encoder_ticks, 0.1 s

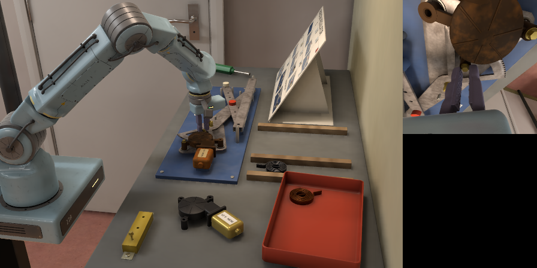R joints -10 45 44 100 -55 60 -74, 471 324 53, 0 0 -100, -78 -63 0, 12. Torso joints 572. Base. Camera 768 -1007 727, -19 87 -46, 98 20 -4
1938,2561,2543,3188,1420,2725,1205,12,572,0,0,2048

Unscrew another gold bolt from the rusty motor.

1908,2549,2500,3181,1463,2710,1479,12,572,0,0,2048
